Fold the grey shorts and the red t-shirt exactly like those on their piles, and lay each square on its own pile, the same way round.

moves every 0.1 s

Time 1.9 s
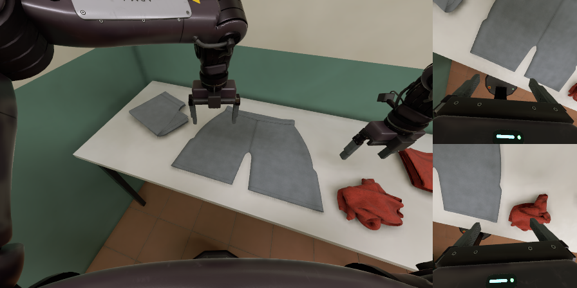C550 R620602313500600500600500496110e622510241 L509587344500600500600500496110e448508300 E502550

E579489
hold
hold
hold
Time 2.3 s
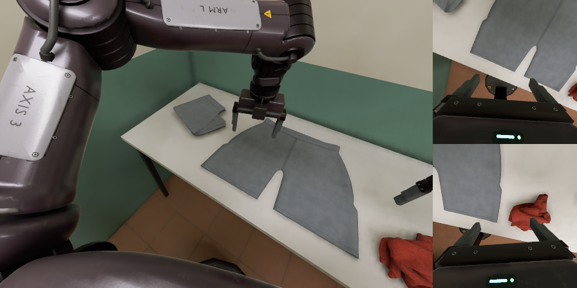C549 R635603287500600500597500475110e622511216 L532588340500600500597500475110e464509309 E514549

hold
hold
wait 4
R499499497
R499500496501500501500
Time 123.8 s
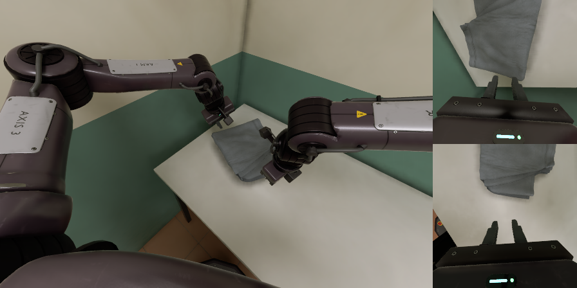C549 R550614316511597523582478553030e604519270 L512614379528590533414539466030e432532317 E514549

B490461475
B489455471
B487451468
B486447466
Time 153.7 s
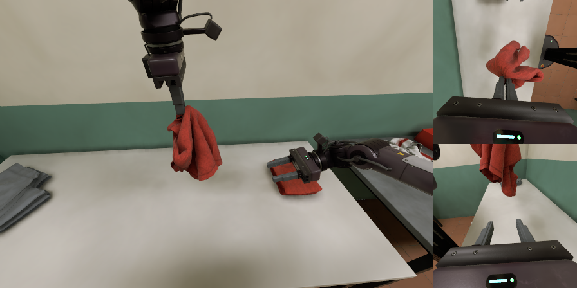C539 R547601339405531495495500600051e625554262 L482544336506600507506507400003e434487269 E503539

hold
hold
R489498496500500503497
R477497492500500506500
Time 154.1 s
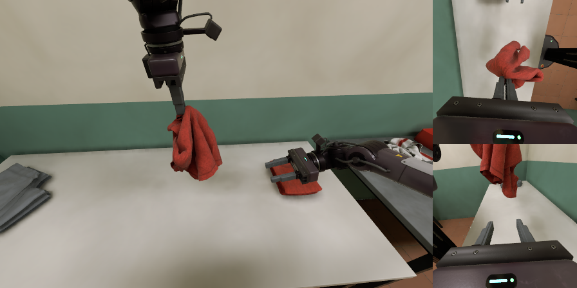C539 R544601338404528495495500600051e625555262 L482544336506600507506507400003e434487269 E503539

R468496490500500508500
R463495488500500510500
R459495487499500511496e496516505
R458495486499500511494
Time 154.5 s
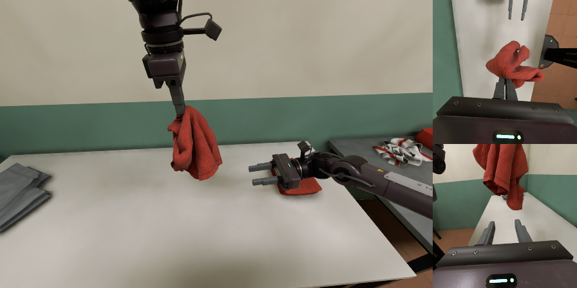C539 R527599333401513494494500600042e625561262 L482544336506600507506507400003e434487269 E503539

R458494487500500511500
R461495488500501510500
R467495489499501509500
R474496491499500507500
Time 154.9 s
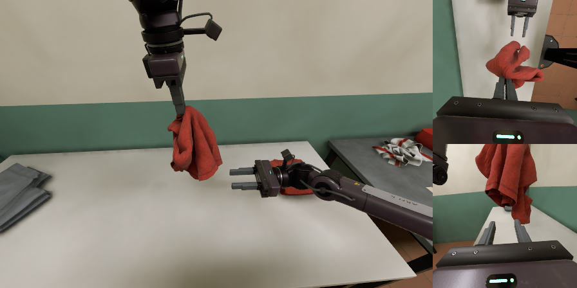C539 R512597328400499495495500600042e622569264 L482544336506600507506507400003e434487269 E503539

R485498494500500504500
hold
hold
hold
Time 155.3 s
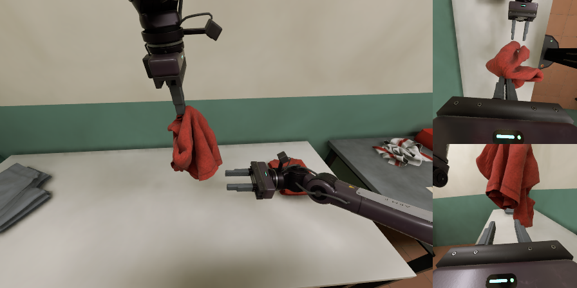C539 R510597328400496495495500600042e621571265 L482544336506600507506507400003e434487269 E503539

hold
R498500499502501502497
R497502499505501503500
R496503499507501504500
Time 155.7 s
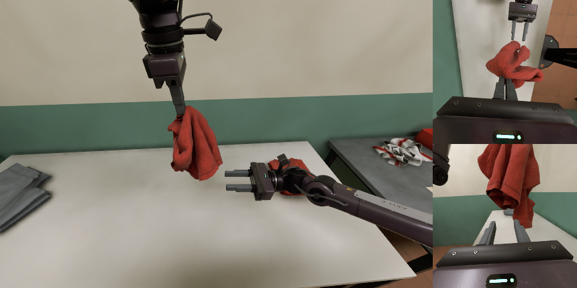C539 R509598328400493496496495600039e621572265 L482544336506600507506507400003e434487269 E503539

R496502499508502505500
R496502499508503506500
R496502499508503507500
R495503498509502507500
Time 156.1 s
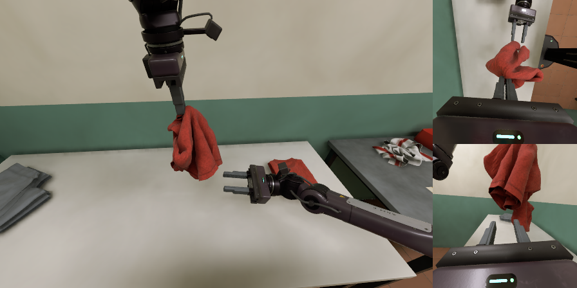C539 R508599328401484498501482598039e619576265 L482544336506600507506507400003e434487269 E503539

R495503498510502508497
R495502499511503508500
R494502499511503508500
R494502499512504509500
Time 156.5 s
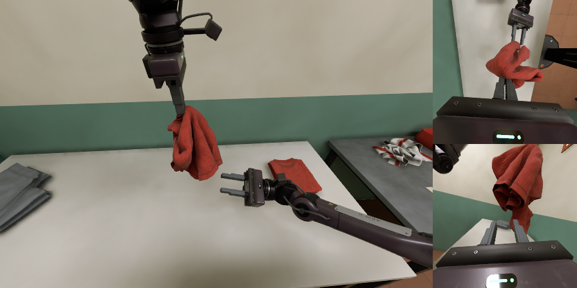C539 R506601328404472498508467594036e616582266 L482544336506600507506507400003e434487269 E503539

R494502498512504509500
R494501498512503509500
R494501499513503510497
R494501499513504510500
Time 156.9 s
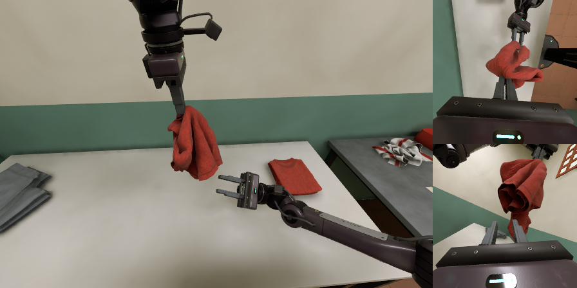C539 R504602328409459497519451585033e610590268 L482544336506600507506507400003e434487269 E503539

R494501499513504510500
R494500498513504510500
R493500498513504510500
R493500499513503509500
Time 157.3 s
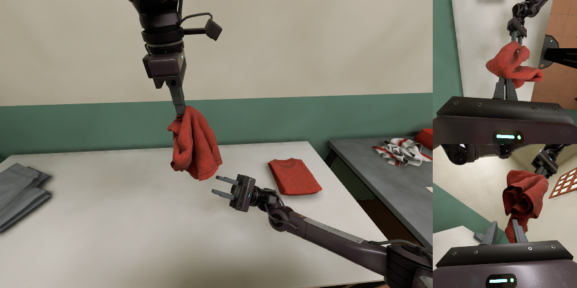C539 R501602327416447492532439573033e602599269 L482544336506600507506507400003e434487269 E503539

R494499499513503509497
R494499499513503510500
R494499498512503510500
R494500498512504509500
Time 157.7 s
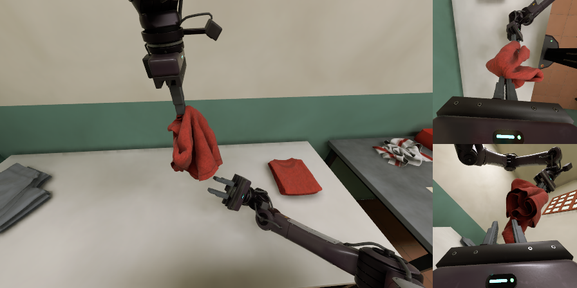C539 R499602327424437485544432558030e591606270 L482544336506600507506507400003e434487269 E503539

R495499498511504508500
R495498498506502505500
R495497498502500502500
R495497498
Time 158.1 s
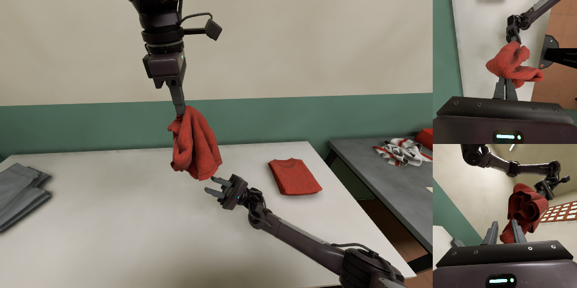C539 R497601327427434481550430551030e585609270 L482544336506600507506507400003e434487269 E503539

R496496498
R496495498
R496495498
R496495498
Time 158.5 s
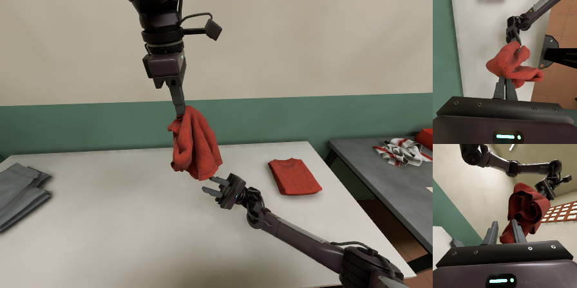C539 R495600327427434481550430551030e585609271 L482544336506600507506507400003e434487269 E503539

R497495498
R497496498
R498496498
R499497498
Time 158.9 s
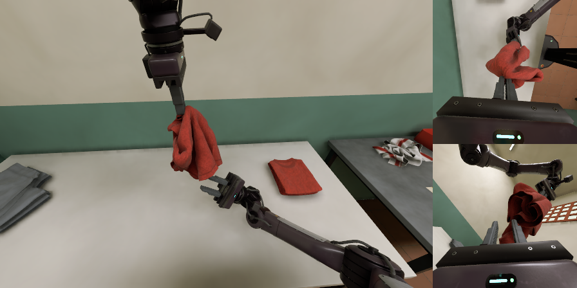C539 R494598326427434481550430551030e585608271 L482544336506600507506507400003e434487269 E503539

hold
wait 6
R500497499
R498495499
R496493499
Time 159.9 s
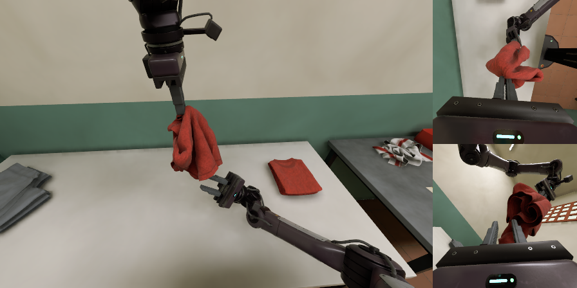C539 R494598326427434481550430551030e586607272 L482544336506600507506507400003e434487269 E503539

R494491498
R492490497
R491489497
R490489496
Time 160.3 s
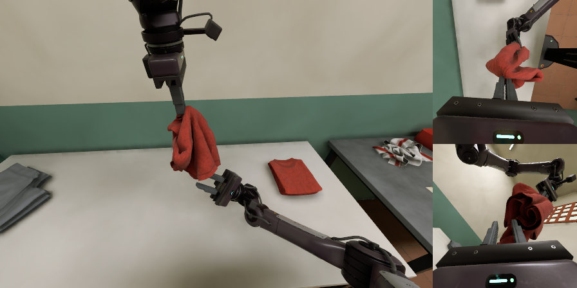C539 R490593326427434481550430552030e586606273 L482544336506600507506507400003e434487269 E503539

R489489496
R489491496
R490493496e494496506
R494495496
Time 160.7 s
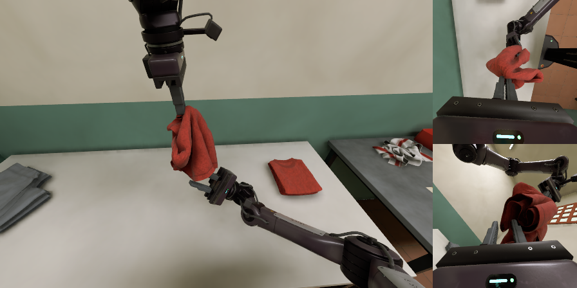C539 R486590325427434481550430552030e585604276 L482544336506600507506507400003e434487269 E503539

hold
hold
hold
hold
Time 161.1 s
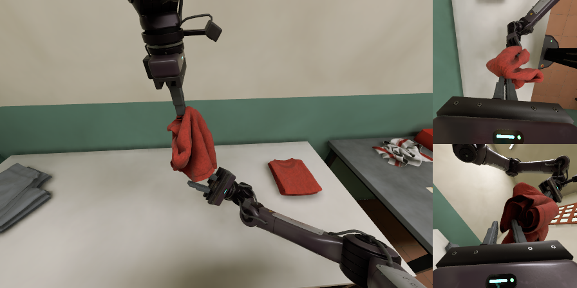C539 R485590324427434481550430552030e585604276 L482545336506600507506507400003e434488269 E503539

hold
hold
hold
R500499499500500500471
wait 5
